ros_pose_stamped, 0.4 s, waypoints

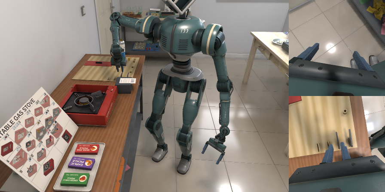R 148 -423 893, -35 -19 -92, -46 89 -1, 24. L 224 370 468, 51 -17 -84, -35 -94 -2, 110. Base. Camera 1339 557 1618, -71 -46 -53, -54 84 -1
right_pose: {position: {x: 0.1483, y: -0.4230, z: 0.8932}, orientation: {x: 0.232, y: -0.951, z: 0.053, w: 0.198}}
right_gripper: {position: 0.0238}
left_pose: {position: {x: 0.2240, y: 0.3701, z: 0.4676}, orientation: {x: 0.945, y: -0.171, z: 0.276, w: 0.038}}
left_gripper: {position: 0.1100}
base: {forward: 0.0000, left: 0.0000, turn_left: 0.000}

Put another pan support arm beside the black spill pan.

right_pose: {position: {x: 0.1426, y: -0.4227, z: 0.8452}, orientation: {x: 0.218, y: -0.953, z: 0.049, w: 0.204}}
left_pose: {position: {x: 0.2237, y: 0.3699, z: 0.4674}, orientation: {x: 0.945, y: -0.172, z: 0.276, w: 0.038}}
base: {forward: -0.0002, left: -0.0001, turn_left: 0.000}
